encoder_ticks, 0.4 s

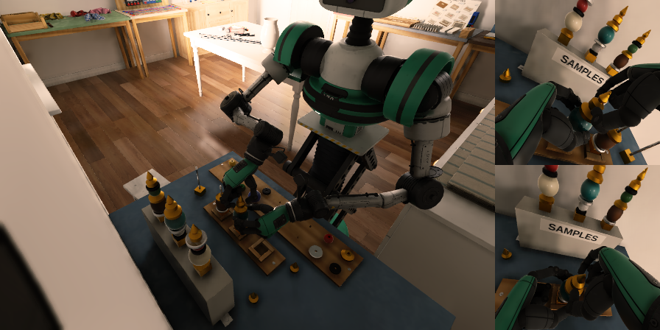R joints 51 22 -63 108 15 -92 88, 496 15 135, 11 24 -97, 95 -33 3, 17, tips 17 24 107, 17 68 108, 7 43 66, -10 40 59, -22 40 53. L joints 3 25 -28 109 20 -21 80, 496 19 95, 31 -89 -33, -94 -33 1, 38, tips 14 -16 124, 23 -70 126, 6 -69 125, -10 -43 56, -22 -42 51. Torso joints 294. Base. Camera 797 381 702, -50 -56 -66, -75 66 1
2630,2293,1333,3282,2216,1001,3050,17,17,24,107,17,68,108,7,43,66,-10,40,59,-22,40,53,2083,2329,1732,3289,2276,1806,2955,38,14,-16,124,23,-70,126,6,-69,125,-10,-43,56,-22,-42,51,294,0,0,2048

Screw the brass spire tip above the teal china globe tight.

2674,2428,1356,3242,2606,1341,2498,21,17,22,106,16,72,108,7,43,74,-10,40,62,-22,40,57,2083,2331,1733,3291,2277,1805,2955,23,18,-48,116,21,-52,121,6,-55,120,-10,-43,56,-21,-41,52,294,0,0,2048
